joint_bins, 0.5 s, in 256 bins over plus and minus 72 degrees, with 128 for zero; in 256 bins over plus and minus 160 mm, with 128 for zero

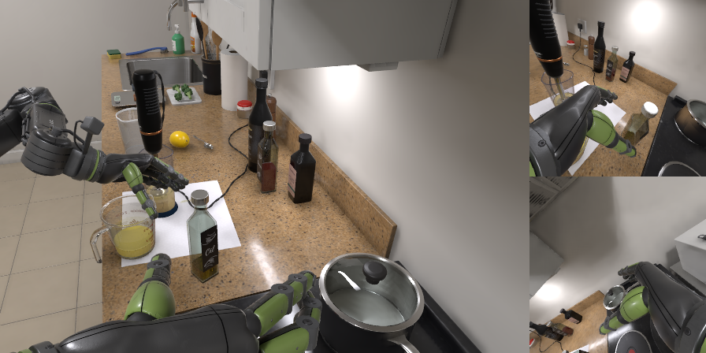R joints 75 64 -21 111 -103 74 -84, 491 -272 395, 48 81 -33, 86 -51 0, 96, tips 15 -12 123, 21 106 124, 4 106 125, -13 107 122, -28 104 102. L joints 103 54 -86 135 49 -93 147, 482 169 184, 59 -45 -67, -61 -80 0, 96, tips 15 11 123, 21 -104 125, 4 -105 125, -13 -105 121, -28 -104 103. Torso joints 380. Camera 436 -486 624, 30 80 -52, 94 -33 3

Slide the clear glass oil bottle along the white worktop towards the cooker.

128 128 128 128 128 128 128 255 128 128 128 128 128 128 128 128 128 128 128 128 128 128 128 130 131 130 131 132 127 126 255 128 128 128 128 128 128 128 128 128 128 128 128 128 128 128 128
